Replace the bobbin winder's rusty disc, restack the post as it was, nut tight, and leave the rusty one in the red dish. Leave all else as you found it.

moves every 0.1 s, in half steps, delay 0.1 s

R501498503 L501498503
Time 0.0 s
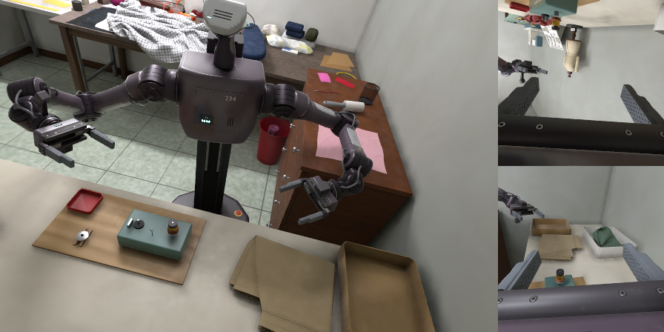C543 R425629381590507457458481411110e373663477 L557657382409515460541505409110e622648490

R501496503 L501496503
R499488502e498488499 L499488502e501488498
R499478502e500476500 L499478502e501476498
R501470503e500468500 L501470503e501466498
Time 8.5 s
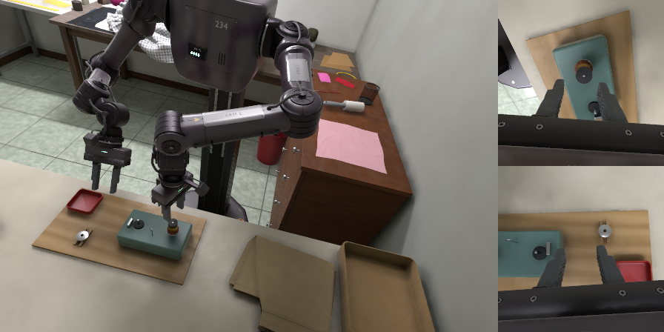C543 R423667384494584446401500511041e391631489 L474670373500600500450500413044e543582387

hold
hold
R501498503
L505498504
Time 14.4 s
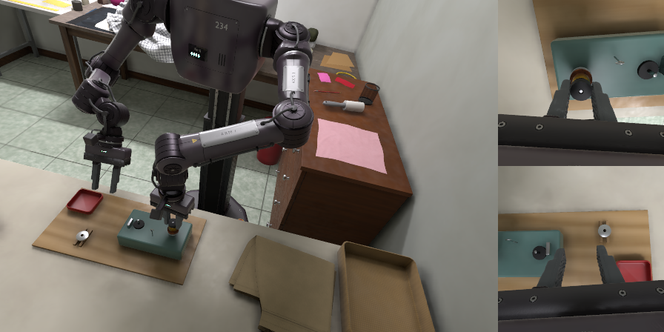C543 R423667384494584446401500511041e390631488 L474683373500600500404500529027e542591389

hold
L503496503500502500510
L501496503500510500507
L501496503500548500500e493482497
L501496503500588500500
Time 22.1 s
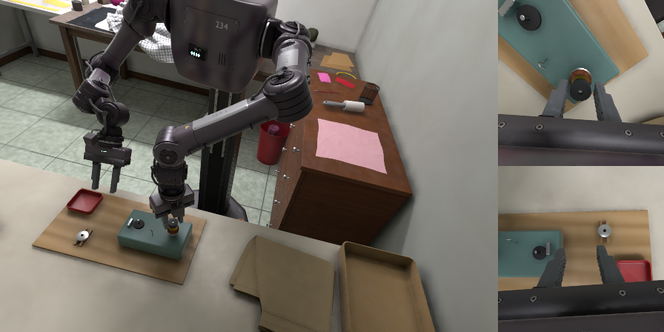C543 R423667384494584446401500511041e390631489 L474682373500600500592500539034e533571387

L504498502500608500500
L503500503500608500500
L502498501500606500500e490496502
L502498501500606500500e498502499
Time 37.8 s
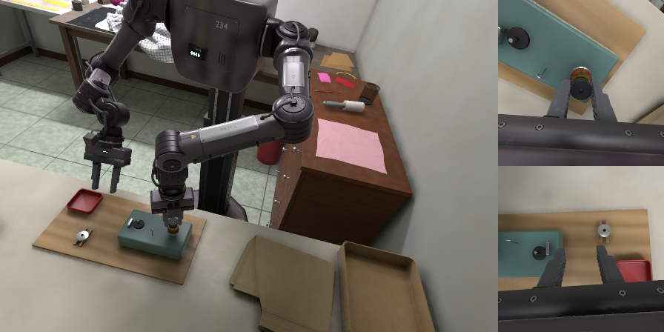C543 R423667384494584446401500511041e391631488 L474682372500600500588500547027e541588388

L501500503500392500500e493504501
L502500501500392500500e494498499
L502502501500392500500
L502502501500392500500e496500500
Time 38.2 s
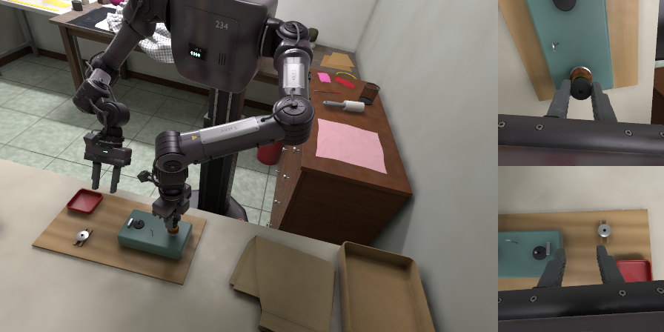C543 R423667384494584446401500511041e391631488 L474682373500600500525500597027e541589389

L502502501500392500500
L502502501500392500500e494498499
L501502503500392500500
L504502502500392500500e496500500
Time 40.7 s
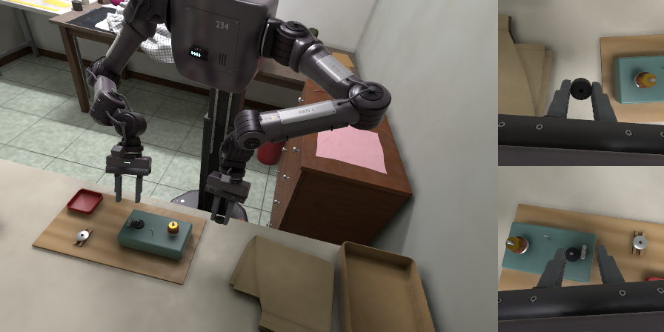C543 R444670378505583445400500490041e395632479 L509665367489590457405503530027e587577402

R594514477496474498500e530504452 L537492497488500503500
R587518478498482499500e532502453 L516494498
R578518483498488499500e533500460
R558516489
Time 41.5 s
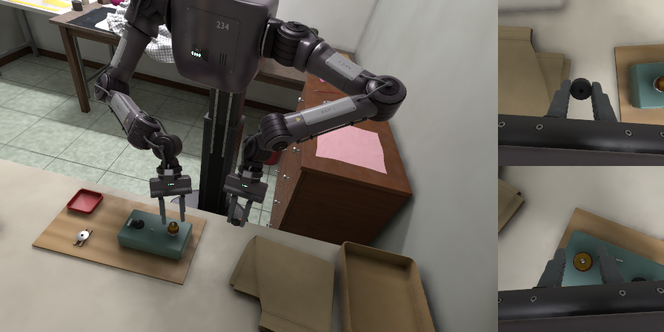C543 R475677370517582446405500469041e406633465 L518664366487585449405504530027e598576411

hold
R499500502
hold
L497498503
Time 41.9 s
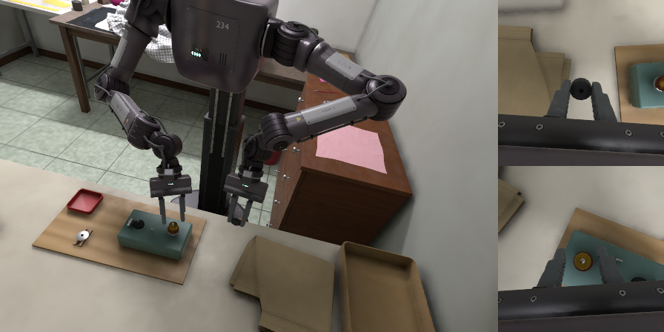C543 R475677370517582446405500470041e406633465 L518664366487585449405504530027e598576411

L494500504
hold
hold
hold
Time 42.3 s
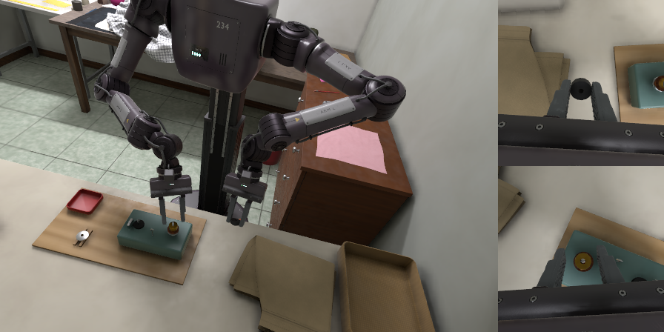C543 R475677370517582446405500470041e406633465 L518664366487585449405504530027e598576411

R498514504
R496528505
R496530505
R496526505
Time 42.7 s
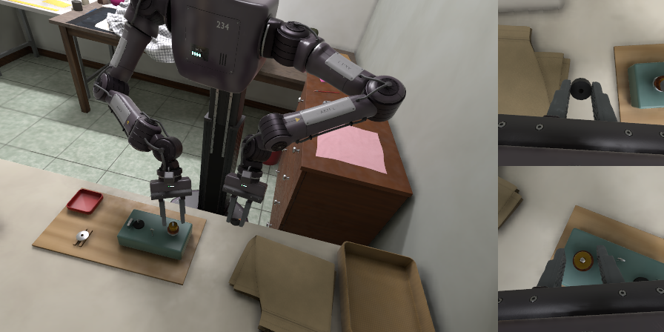C543 R474681371517582446405500470041e404632465 L518664366487585449405504530027e598576411

R498522504
R500518504
R501508503
R498502504
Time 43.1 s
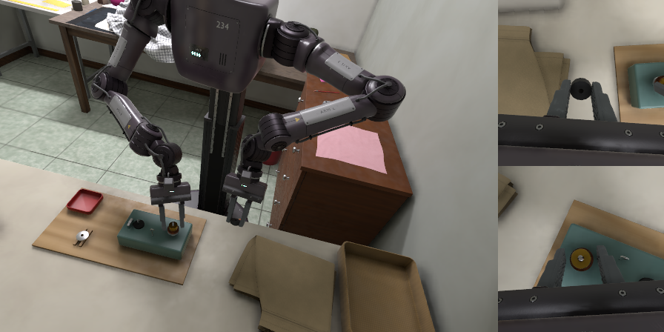C543 R474686371517582446405500470041e404632465 L518664366487585449405504530027e598576411

hold
R498498504500500500478
R499498502
hold
hold
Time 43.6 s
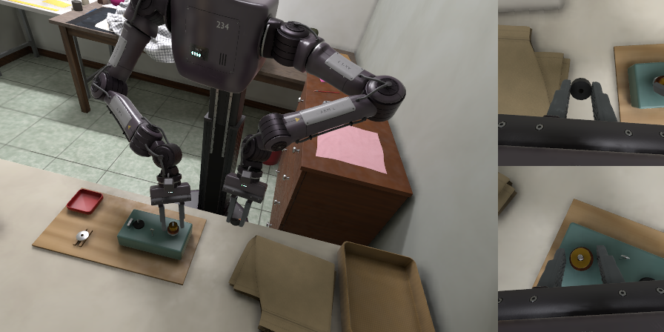C543 R474686371517582446405500470033e404632465 L518664366487585449405504530027e598576411

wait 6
R498500504
hold
hold
R498488504
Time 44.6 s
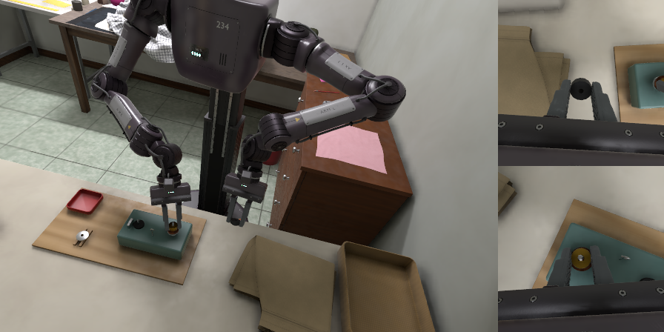C543 R474686371517582446405500470024e404632465 L518664366487585449405504530027e598576411

R498474504
R499460502
R496452505
R482460516498504499500e500508515
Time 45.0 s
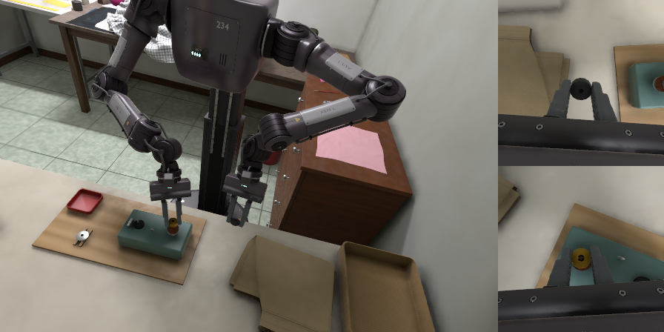C543 R474678371517582446405500470024e404632465 L518664366487585449405504530027e598576411

R463476527500508500500e486506531
R448504538500510500500e466498542
R443532542500510500500e453490545
R460556530e462488531
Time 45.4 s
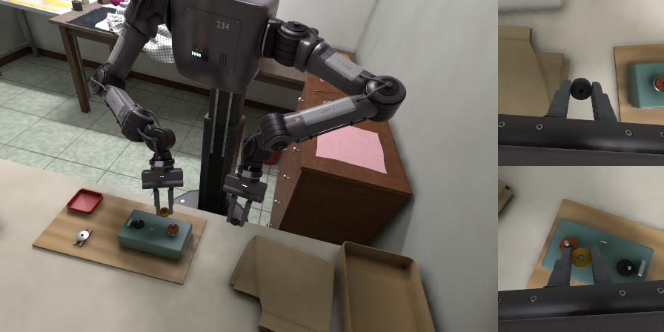C543 R464679378513582445403500476024e397632474 L518664366487585449405504530027e598576411

R483564514500502500500e482490511
R496554505e494496499 L502498501
R499538502e499500497
R499526502
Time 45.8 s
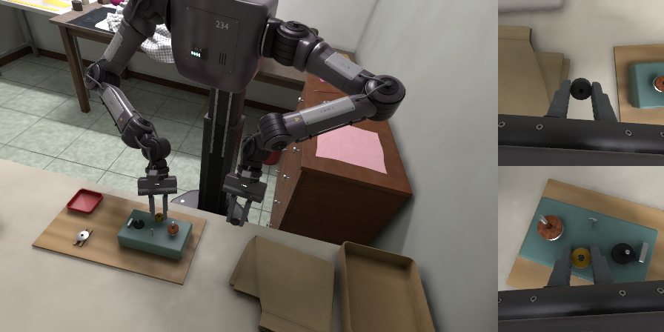C543 R462691380513582445403500477024e395631475 L518664366487585449405504530027e598576411

R498516504
R498506504498500499500
R498502504
hold
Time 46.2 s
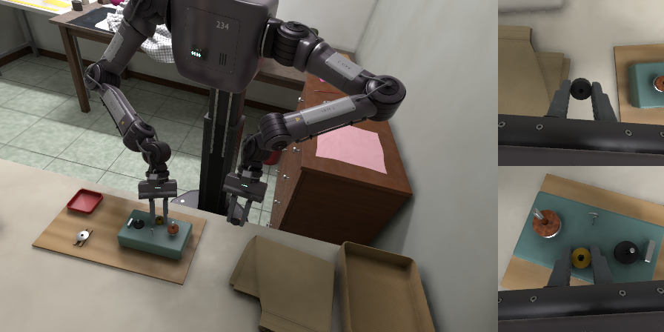C543 R462693380513582444403500477024e394631475 L518664366487585449405504530027e598576411

hold
R499502502500500500510
hold
hold
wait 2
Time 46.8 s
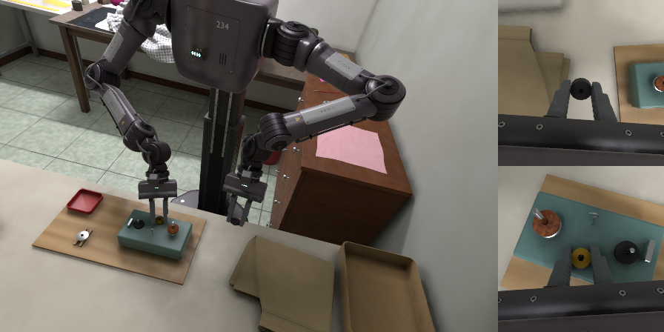C543 R462693380513582444403500477033e395631475 L518664366487585449405504530027e598576411

hold
R499486502
R499462502
R502436501500500500515
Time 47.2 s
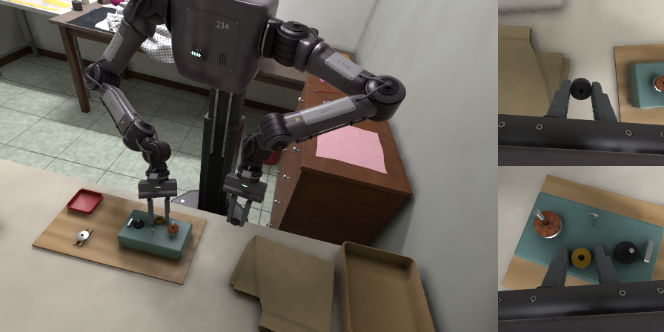C543 R462690380513582444403500477034e394631475 L518664366487585449405504530027e598576411

R508418497
R524430485502496501500
R549468465502490501500e556516455
R556494459502490501500
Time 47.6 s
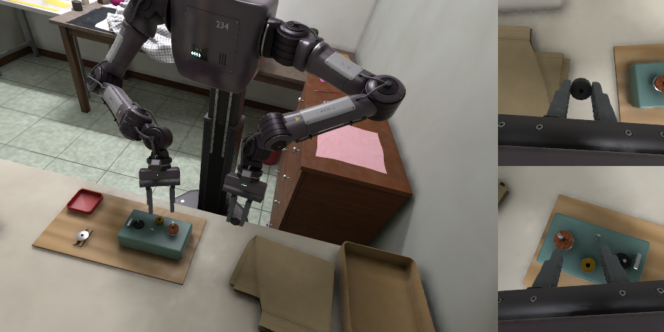C543 R468677376515583446404500474049e401633470 L518664366487585449405504530027e598576411

R544500470502492501500
R525500483
R508498497500498500500
hold
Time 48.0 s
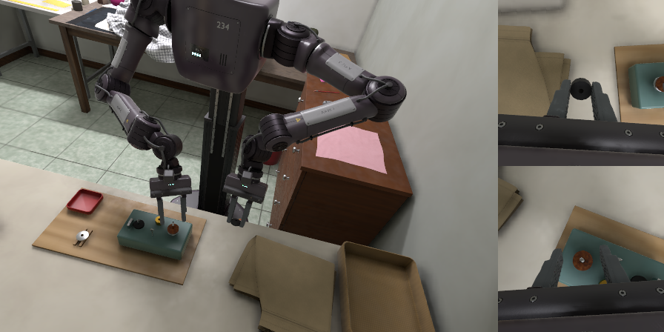C543 R474677371516583447405500470049e406633464 L518664366487585449405504530027e598576411

hold
hold
R499518502
R497536501
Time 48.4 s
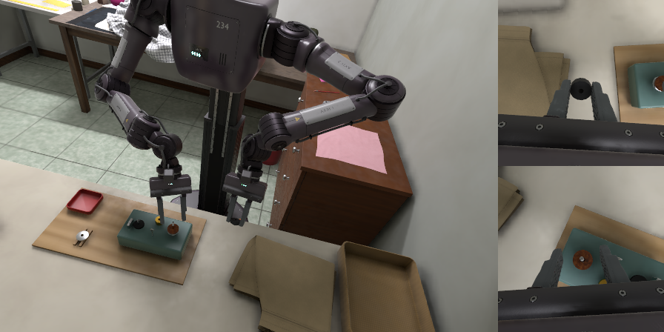C543 R474679371517583447405500470049e406633464 L518664366487585449405504530027e598576411

R495538502
R497532503
R498526504
R498520504
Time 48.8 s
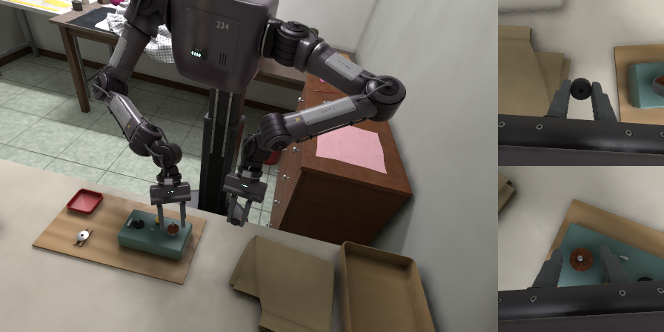C543 R474686371517583447405500470049e404632464 L518664366487585449405504530027e598576411

R499510502
hold
hold
R498500504500500500477
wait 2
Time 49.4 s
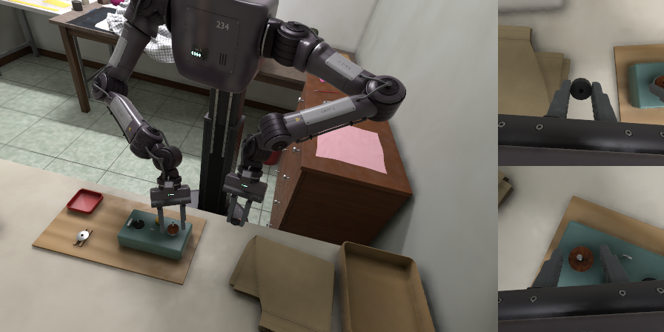C543 R474688371516583447405500470049e404632464 L518664366487585449405504530027e598576411

R499498502
hold
hold
hold
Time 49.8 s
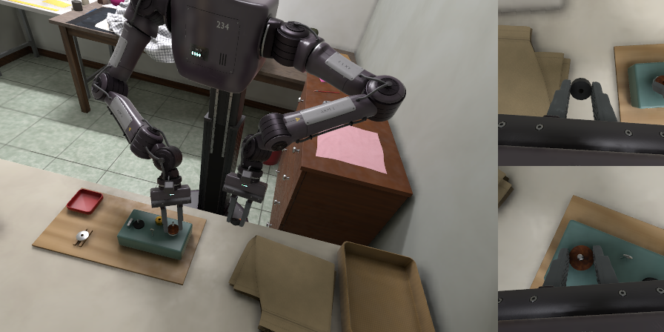C543 R474688371517583447405500470031e404632464 L518664366487585449405504530027e598576411

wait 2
R497490501
R497480501
R499472502
R499464502
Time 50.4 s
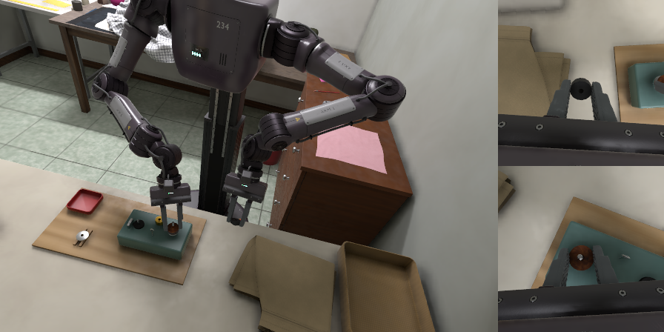C543 R474685371517583447405500470031e404632464 L518664366487585449405504530027e598576411

R497460501e510506502
R497458503
R478462510498506499500
R454470519500510500500
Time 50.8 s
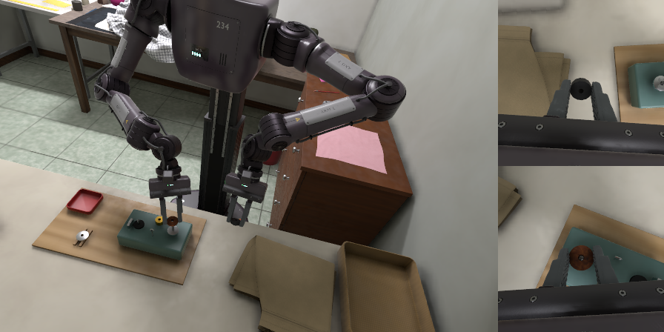C543 R472676371516583447404500471031e405633466 L518664366487585449405504530027e598576411

R430488530501516498500
R411504537500522500500
R406514539500522500500e452492557
R404514538500522500500e456488559
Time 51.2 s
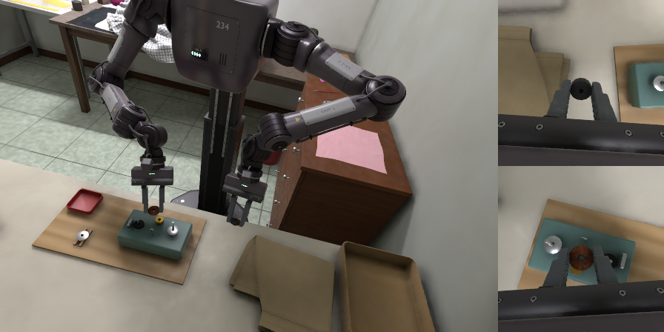C543 R454676378508583445401500486031e396632477 L518664366487585449405504530027e598576411

R407514537500522500500e455482556
R407516537500522500500e456476553
R406520539500524500500e459472552
R407522537500526500500e464470550
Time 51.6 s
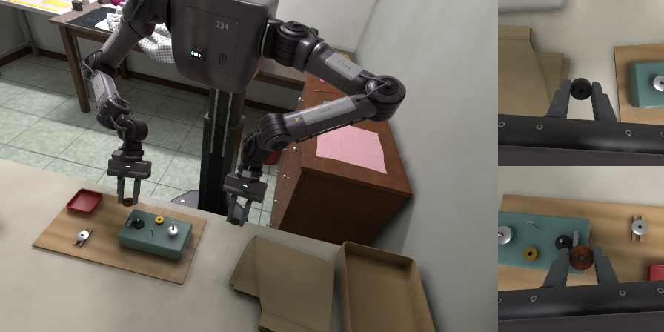C543 R435679385500583445400500501031e388629487 L518664366487585449405504530027e598576411

R407524537500526500500e469470545
R407528537499528502500e472470542
R409532536499530502500
R411534537500530500500
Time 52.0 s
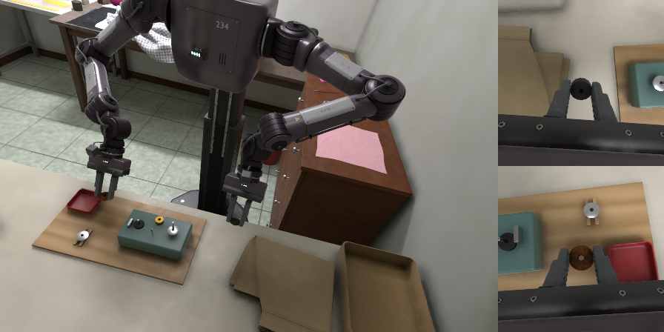C543 R414685393488583446402500522031e380621498 L518664366487585449405504530027e598576411

R417536533500526500500
R428538529500520500500
R449536521500512500500
R470528513
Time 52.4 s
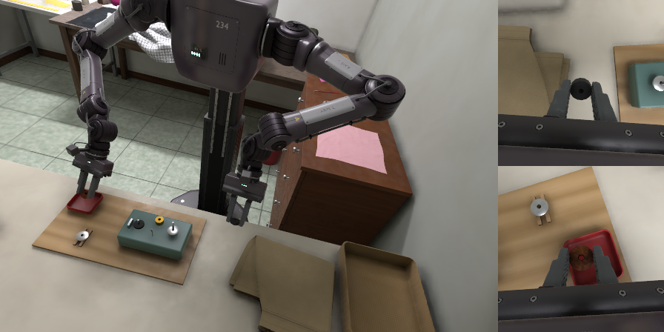C543 R396695399479583449408501540031e376616505 L518664366487585449405504530027e598576411

R488516508
hold
hold
R501498503
hold
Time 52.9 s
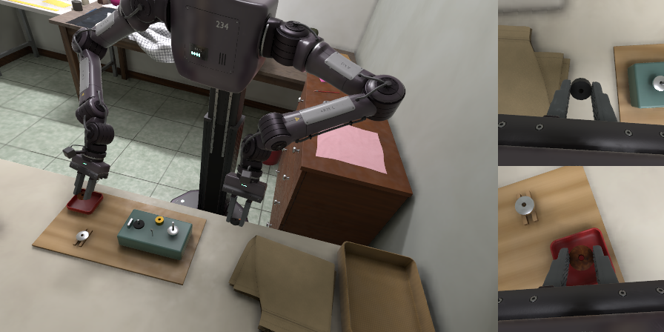C543 R394697400478583449408501540031e376615505 L518664366487585449405504530027e598576411

hold
hold
R502498501
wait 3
R501516503
R501532503
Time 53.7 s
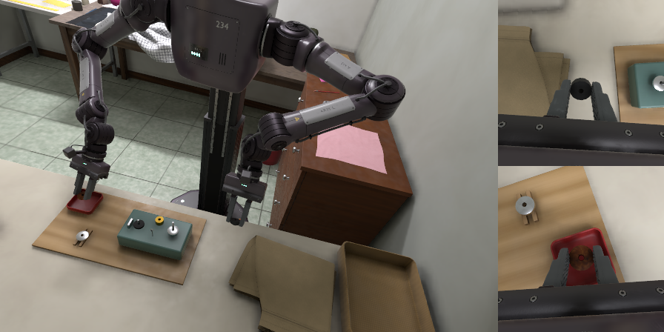C543 R394698400478583449408500540031e376616505 L518664366487585449405504530027e598576411

R500530500
R502524501
R502518501
R501514503
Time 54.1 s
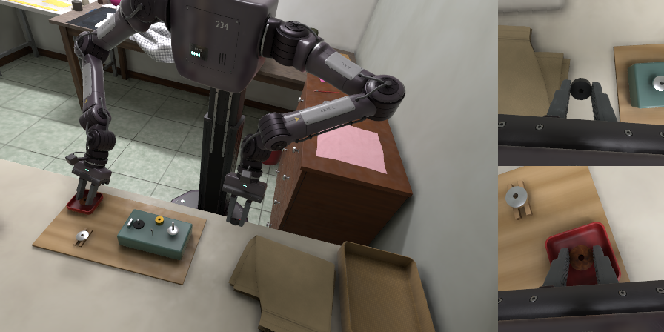C543 R394705400478583449408500540031e378618503 L518664366487585449405504530027e598576411

hold
R499500502
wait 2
R500500500500500500511
hold
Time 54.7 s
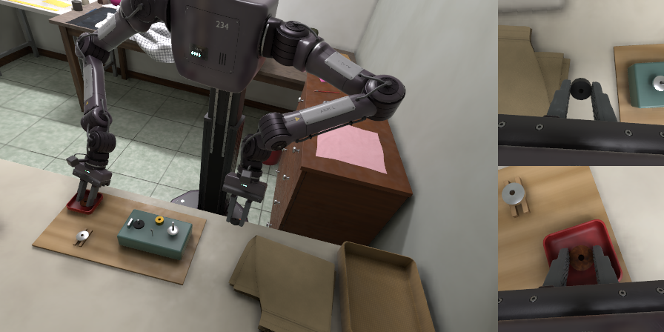C543 R394705400478583449408500540031e378618503 L518664366487585449405504530027e598576411

hold
R501500503
hold
hold
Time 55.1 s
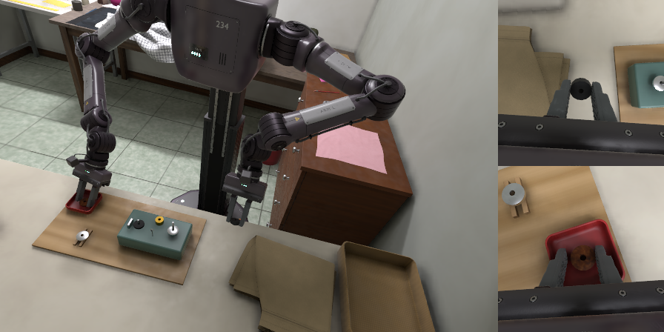C543 R394706400478583449408500540042e378618503 L518664366487585449405504530027e598576411

R501486503
R501460503
R505446485499498502507
R515450458499494502500
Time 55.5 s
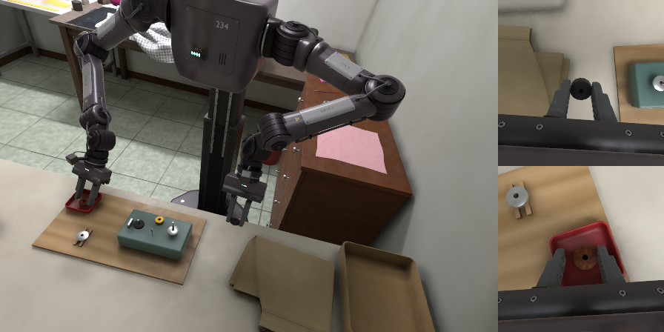C543 R394700399478583449408500540048e376617504 L518664366487585449405504530027e598576411

R523464429498490499500
R530484410498486499500e530540439
R531498407497484501500e536540431
R532502411497484501500
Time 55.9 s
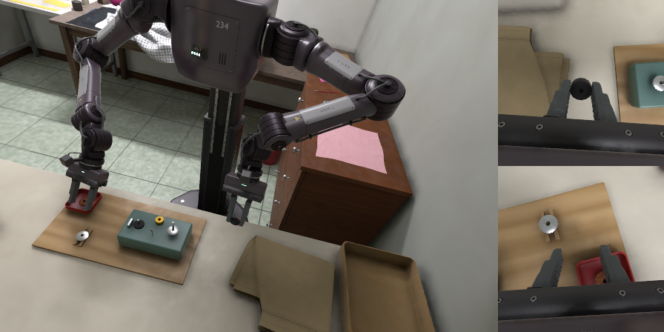C543 R400694383483583446405500531049e382624491 L518664366487585449405504530027e598576411

R527500426497488501500
R519498447497490501500
R511498470
hold
